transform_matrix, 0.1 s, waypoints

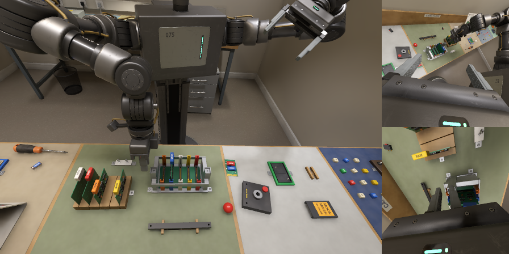R 542 -237 145, 20 -6 -98, -95 25 -20, 19. L 452 198 471, 26 -77 -58, -79 -51 33, 110. Base. Camera 873 -222 639, -66 26 -71, 29 95 7
right matrix: -0.258 -0.946 0.195 0.542 -0.966 0.252 -0.055 -0.237 0.003 -0.203 -0.979 0.145; gripper: 0.019
left matrix: 0.554 -0.791 0.258 0.452 -0.375 -0.514 -0.772 0.198 0.743 0.331 -0.581 0.471; gripper: 0.110
base: 0.000 0.000 0.000

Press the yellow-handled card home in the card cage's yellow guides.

right matrix: -0.559 -0.815 0.149 0.547 -0.828 0.559 -0.045 -0.254 -0.047 -0.148 -0.988 0.145
left matrix: 0.554 -0.791 0.258 0.452 -0.375 -0.514 -0.772 0.198 0.743 0.331 -0.581 0.472
